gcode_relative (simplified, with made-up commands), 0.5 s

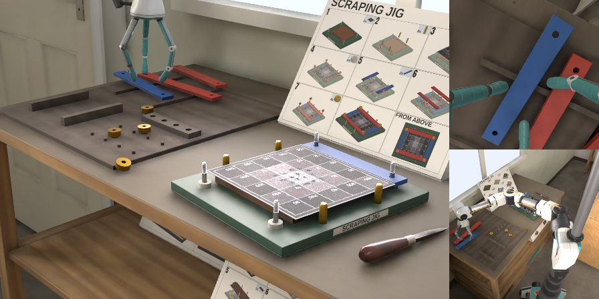R 702 -273 46, -1 7 -100, 82 -57 -5, 65, tips 0 -32 200, 37 21 200, -37 21 200. Base. Camera -892 -946 508, 90 26 -36, 28 -96 0

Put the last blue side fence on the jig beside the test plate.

G91 G1 X-0.8 Y-0.3 Z-10.4 A0.0 B0.0 C0.0 S65.3
